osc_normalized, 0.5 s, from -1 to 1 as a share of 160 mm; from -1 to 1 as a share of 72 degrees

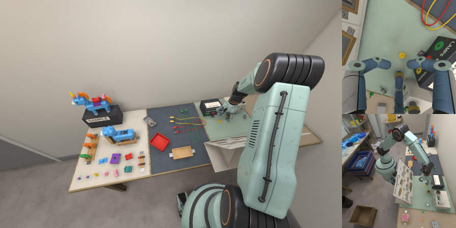R 467 -278 90, 1 -1 -100, 100 -7 1, 38, tips 0 -27 132, 24 13 133, -23 14 132. Base. Camera 45 196 748, 61 -11 -78, -18 -98 0

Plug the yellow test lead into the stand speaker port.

[0.048, 0.006, -0.125, 0.000, 0.007, 0.060, 0.46, 0.000, 0.000, 0.000, 0.000, 0.000, 0.000, 0.000, 0.000, 0.000, 0.000, 0.000, 0.000]
